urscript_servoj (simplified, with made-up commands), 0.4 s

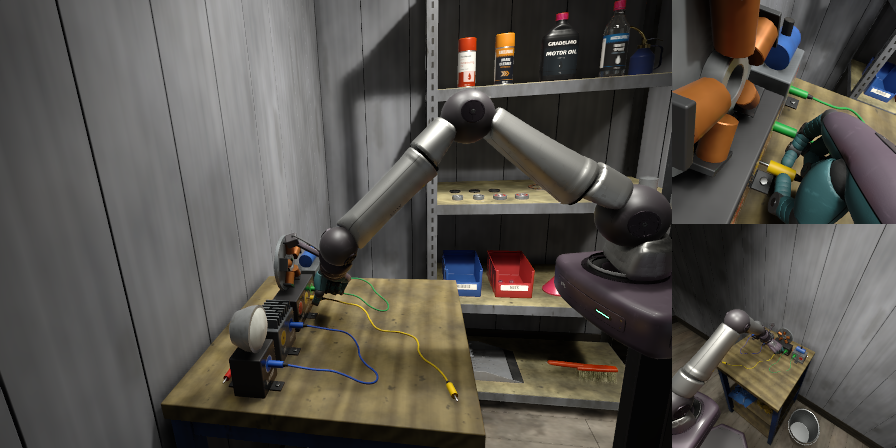R joints 18 56 18 78 108 -58 -29, 658 -199 40, 36 -10 -93, -27 -96 0, 0, tips 18 35 105, 19 56 108, 7 45 63, -10 43 56, -22 42 51. Torso joints 699. Base. Camera 625 691 498, -3 -96 -29, -100 5 -7
servoj([0.3146, 0.9851, 0.3097, 1.3567, 1.8844, -1.0047, -0.5066])
rq_move(254)
set_thumb([0.018, 0.035, 0.105])
set_index([0.019, 0.056, 0.108])
set_middle([0.007, 0.045, 0.063])
set_ring([-0.010, 0.043, 0.056])
set_little([-0.022, 0.042, 0.051])
set_torso([0.699])
set_base([0.000, 0.000, 0.0000])

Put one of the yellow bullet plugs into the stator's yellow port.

servoj([0.3167, 1.0053, 0.3122, 1.3168, 1.8899, -1.0118, -0.5303])
set_thumb([0.022, 0.056, 0.094])
set_index([0.024, 0.036, 0.094])
set_little([-0.021, 0.041, 0.051])
set_base([0.000, 0.000, -0.0001])
